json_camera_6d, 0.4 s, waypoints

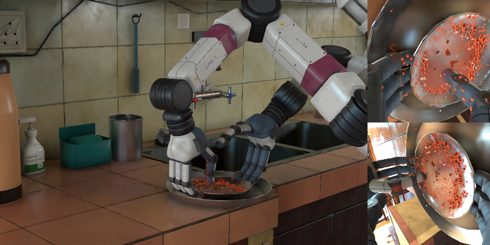R 119 95 1464, -64 66 -39, 45 74 50, 111, tips 0 -66 145, 23 63 147, 0 63 147, -23 63 147. L 39 144 1408, 28 87 40, 73 -47 51, 32, tips 0 26 144, 23 -24 146, 0 -23 146, -23 -25 147. Camera 590, 1 -98 -18
{"right": {"position": [0.119, 0.095, 1.464], "rotation": [-0.619, -0.148, 0.771, 0.451, 0.736, 0.504], "gripper": 0.111, "thumb": [0.000, -0.066, 0.145], "index": [0.023, 0.063, 0.147], "middle": [0.000, 0.063, 0.147], "ring": [-0.023, 0.063, 0.147]}, "left": {"position": [0.039, 0.144, 1.408], "rotation": [-0.627, -0.147, 0.765, 0.726, -0.466, 0.505], "gripper": 0.032, "thumb": [0.000, 0.026, 0.144], "index": [0.023, -0.024, 0.146], "middle": [0.000, -0.023, 0.146], "ring": [-0.023, -0.025, 0.147]}}

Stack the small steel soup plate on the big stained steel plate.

{"right": {"position": [0.123, 0.095, 1.466], "rotation": [-0.620, -0.148, 0.771, 0.448, 0.740, 0.502], "gripper": 0.107, "thumb": [0.000, -0.066, 0.145], "index": [0.023, 0.065, 0.146], "middle": [0.000, 0.060, 0.148], "ring": [-0.023, 0.063, 0.147]}, "left": {"position": [0.035, 0.144, 1.405], "rotation": [-0.626, -0.148, 0.766, 0.727, -0.467, 0.504], "gripper": 0.028, "thumb": [0.000, 0.026, 0.144], "index": [0.023, -0.025, 0.146], "middle": [0.000, -0.019, 0.146], "ring": [-0.023, -0.024, 0.147]}}
